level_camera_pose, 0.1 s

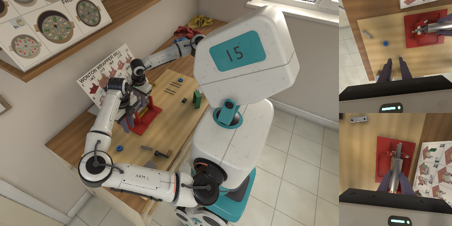R -168 794 736, -9 99 5, -85 -10 52, 31. L -188 724 516, 0 100 0, 52 0 86, 26. Base. Camera 1773, 0 77 64, 100 0 0
R458698434491599505415490552031 L453681379500600500552500586026 B500500500

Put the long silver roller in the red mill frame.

R458699434491599506415490552022
